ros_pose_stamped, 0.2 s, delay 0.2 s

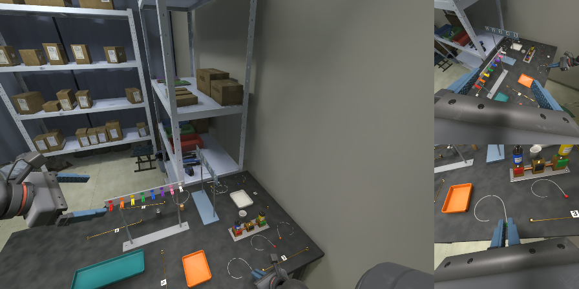R 400 -358 81, 73 1 -68, 2 -100 0, 7. L 595 73 522, 38 -72 -58, -92 -26 -29, 110. Camera 136 -40 860, 77 -42 -48, -48 -88 0
right_pose: {position: {x: 0.3996, y: -0.3577, z: 0.0815}, orientation: {x: -0.918, y: -0.009, z: -0.397, w: 0.004}}
right_gripper: {position: 0.0070}
left_pose: {position: {x: 0.5947, y: 0.0735, z: 0.5224}, orientation: {x: 0.667, y: -0.586, z: 0.431, w: 0.162}}
left_gripper: {position: 0.1100}

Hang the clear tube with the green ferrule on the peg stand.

right_pose: {position: {x: 0.3973, y: -0.3580, z: 0.0870}, orientation: {x: -0.918, y: -0.009, z: -0.397, w: 0.005}}
right_gripper: {position: 0.0060}
left_pose: {position: {x: 0.5952, y: 0.0733, z: 0.5220}, orientation: {x: 0.667, y: -0.586, z: 0.431, w: 0.162}}
